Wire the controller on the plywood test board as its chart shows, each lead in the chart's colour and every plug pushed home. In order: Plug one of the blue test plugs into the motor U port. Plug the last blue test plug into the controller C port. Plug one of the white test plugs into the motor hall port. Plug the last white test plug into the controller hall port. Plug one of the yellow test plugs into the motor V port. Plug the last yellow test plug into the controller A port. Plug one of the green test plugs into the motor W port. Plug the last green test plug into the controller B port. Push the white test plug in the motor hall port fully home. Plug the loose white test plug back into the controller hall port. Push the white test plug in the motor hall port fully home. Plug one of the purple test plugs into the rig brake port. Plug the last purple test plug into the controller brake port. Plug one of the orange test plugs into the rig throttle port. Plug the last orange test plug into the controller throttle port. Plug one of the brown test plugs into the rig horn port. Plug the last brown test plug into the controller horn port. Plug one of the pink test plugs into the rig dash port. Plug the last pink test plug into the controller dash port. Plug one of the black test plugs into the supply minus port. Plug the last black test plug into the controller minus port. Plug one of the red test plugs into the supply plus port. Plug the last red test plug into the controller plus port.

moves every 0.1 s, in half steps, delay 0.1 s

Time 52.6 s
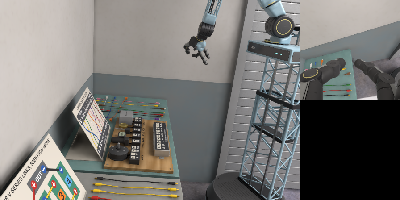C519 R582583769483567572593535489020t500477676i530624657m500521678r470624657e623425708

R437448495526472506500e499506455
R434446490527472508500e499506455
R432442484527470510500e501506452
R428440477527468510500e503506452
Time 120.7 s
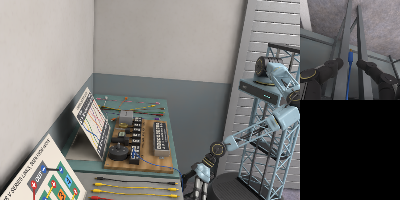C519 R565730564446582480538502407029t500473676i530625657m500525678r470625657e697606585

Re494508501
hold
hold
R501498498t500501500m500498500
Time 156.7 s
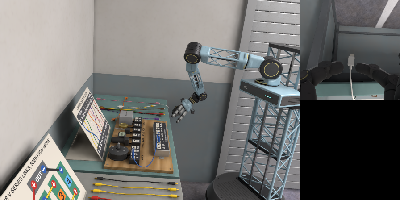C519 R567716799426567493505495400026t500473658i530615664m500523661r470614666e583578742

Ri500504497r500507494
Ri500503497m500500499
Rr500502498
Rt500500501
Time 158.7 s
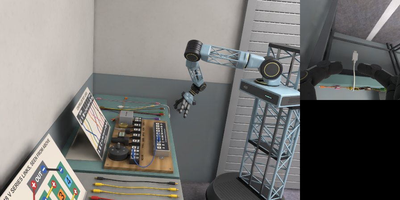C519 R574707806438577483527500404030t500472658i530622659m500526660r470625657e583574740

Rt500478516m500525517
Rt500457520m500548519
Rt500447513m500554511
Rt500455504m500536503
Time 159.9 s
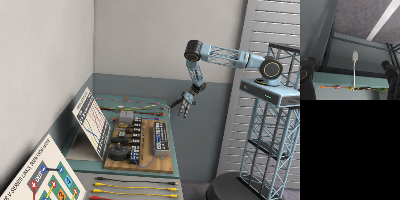C519 R574707806438577483527500404151t500410676i530622659m500585680r470625657e583574740

Rt500522505m500485503
Rt500516503m500485503
Rt500513502m500485502
Rt500510501m500485502
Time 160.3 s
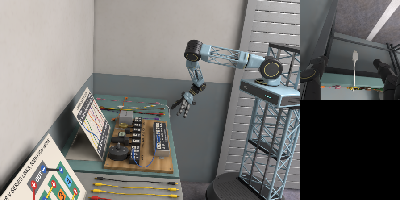C519 R574707806438577483527500404106t500436685i530622659m500566685r470625657e583574740

Rt500508500m500485501
Rt500507499m500485500
Rt500507499m500486500
Rt500509499m500489499
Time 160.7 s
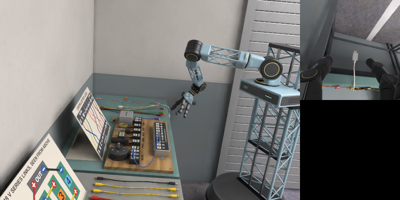C519 R574707806438577483527500404078t500446685i530622659m500548686r470625657e583574740

Rt500534494m500465492
Rt500535491m500472492
Rt500524492m500483493
Rt500507494m500501497
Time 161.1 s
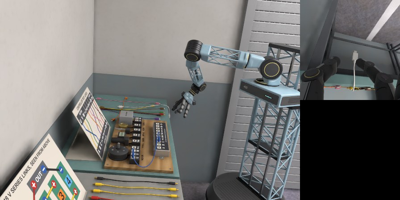C519 R574707806438577483527500404023t500471682i530622659m500518681r470625657e583574740

Rt500496497m500508499
Rm500507500
Rt500496500
hold
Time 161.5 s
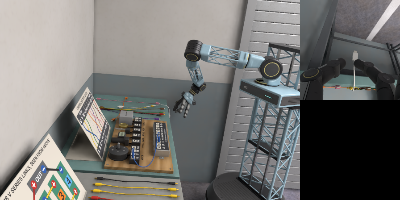C519 R574707806438577483527500404020t500477676i530622659m500520678r470625657e583574740

hold
hold
R484506483499508496500t500497500m500503500
R465512467496516491500
R450520457495522489500t500497500m500503500
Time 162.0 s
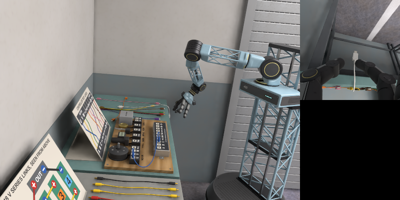C519 R573708805439577484525500403024t500475676i530622659m500523678r470625657e582574739

R447528460497522488500
R456534474
R470534487
R485522498
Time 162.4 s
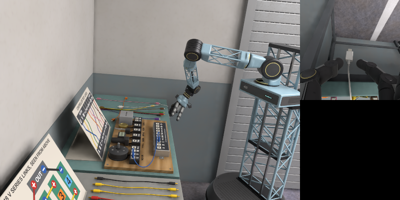C519 R562713797442581490511496401029t500473676i530622659m500525678r470625657e580572729

R496506499
hold
hold
hold
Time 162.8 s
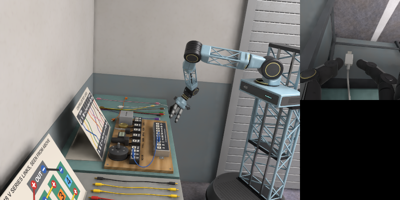C519 R560716797443581490511496401029t500472676i530622659m500525678r470625657e580574728

hold
R504498501t500504500i500503498m500497500
R507496504t500505500m500495500
Rt500505500
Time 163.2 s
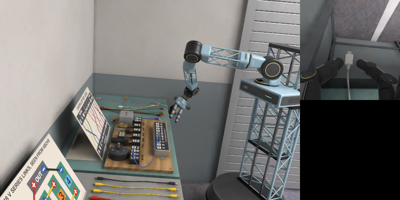C519 R561716797443581490511496401027t500474676i530623658m500524678r470625657e580574728

Rt500505500m500495500
Rt500505500m500495500
Rt500505500m500495500
Rt500505500m500495500
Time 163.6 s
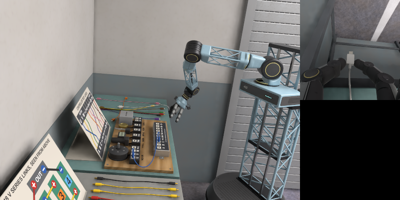C519 R561716798443581490512496401016t500479676i530625657m500519678r470625657e580574729

Rt500505498i500499501m500492497r500499501
Rt500513494i500494505m500479490r500495504
R504498499t500521490i500493506m500467483r500493506
R520488499t500522489i500492506m500466481r500492506
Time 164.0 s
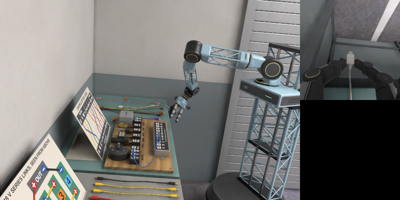C519 R561716798443581490512496401012t500481676i530622659m500517678r470622659e580574729

R535470500500502498500t500522490i500492506m500465482r500492506
R539440499501504487500i500492506r500492506
R533414498504506474500i500492505r500492505e506418441
R516398496504506466500i500492505r500492505e510402417
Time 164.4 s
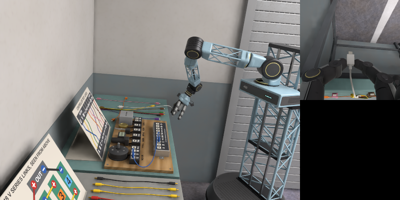C519 R568707798447585492509496401011t500482675i530612666m500517678r470613666e581568727

R501392496504508460500i500492505r500492505e517404409
R487382497506510457500i500492505r500492505e524406405
R473372492507508461500i500492505r500492504e526420407
R457368486505506472500i500492504r500492504e528434415
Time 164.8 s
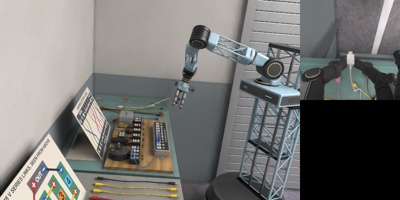C519 R569683797472596498502498400011t500482675i530603672m500517678r470603672e584548709

R446372481502504483500r500493504e528442431
R436376477e530446445
R434378475i500497501e530450453
R432382474500500500500
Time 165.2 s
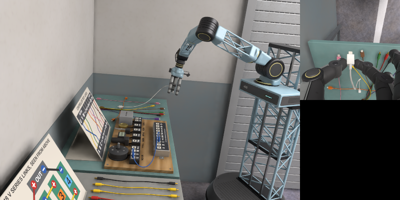C519 R557656793482598500500500400011t500482675i530596676m500517678r470596676e590534694

R427384471500500502500
R418390467500500506500
R410400463500500510500
R404410460500500515500
